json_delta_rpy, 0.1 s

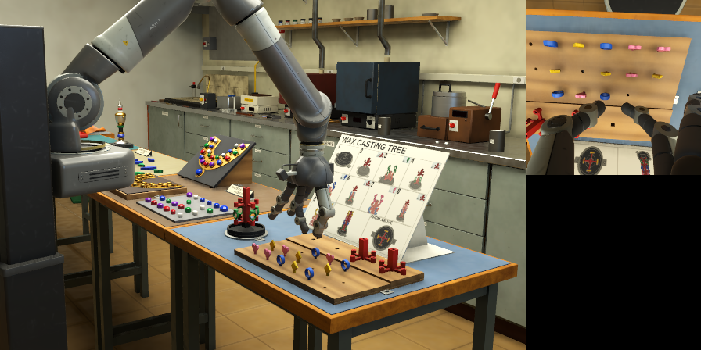R 513 -293 75, -1 -3 -100, 21 98 -3, 27, tips 0 -26 176, 30 122 159, 0 24 178, -30 123 159. Base. Camera -616 -1223 480, 71 68 -19, 70 -72 1

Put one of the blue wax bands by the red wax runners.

{"arm": {"position": {"x": -1.0, "y": -4.1, "z": -6.1}, "rotation": {"roll": -0.2, "pitch": -0.2, "yaw": 0.1}}}
